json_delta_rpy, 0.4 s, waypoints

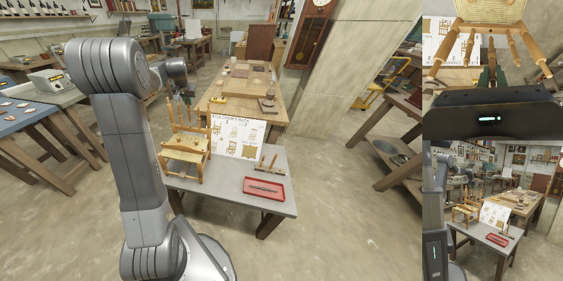R 513 -457 446, 29 -33 -90, 76 65 1, 15. Base. Head -43 42. Camera -107 -59 816, 54 -50 -67, -68 -73 0

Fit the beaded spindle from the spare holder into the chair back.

{"arm": {"position": {"x": -0.2, "y": 0.2, "z": -7.4}, "rotation": {"roll": 0.0, "pitch": 0.7, "yaw": 0.0}, "grip": 0.00}}
